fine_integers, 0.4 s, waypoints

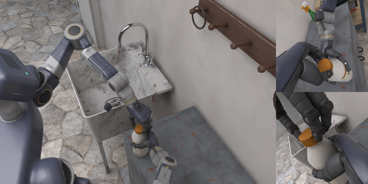R 424 2 1023, -57 67 -48, 76 65 0, 54, tips 16 11 124, 21 79 125, 4 82 125, -12 86 121, -27 85 109. L 438 -7 1113, -1 -3 -100, -48 88 -2, 30, tips 26 -24 124, 22 -71 126, 4 -67 125, -10 -43 56, -22 -42 51. Camera 212 -541 2002, 26 61 -75, 91 -41 -3
42429,201,102334,-8875,-19248,-5286,5446,1617,1107,12358,2108,7887,12475,447,8218,12526,-1215,8613,12149,-2720,8481,10909,43821,-746,111342,7699,-30324,358,2980,2579,-2420,12396,2208,-7085,12574,386,-6716,12475,-1044,-4278,5583,-2192,-4199,5085

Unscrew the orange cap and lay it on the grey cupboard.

42850,233,102341,-10229,-18686,-6087,3929,2074,5532,11204,2021,5837,12104,450,7027,12238,-1176,7939,12129,-2680,8056,10979,43664,-669,111270,16159,-26716,172,1579,1964,-6531,10610,2042,-4488,11678,498,-4988,11661,-1067,-4311,5566,-2129,-4132,5096
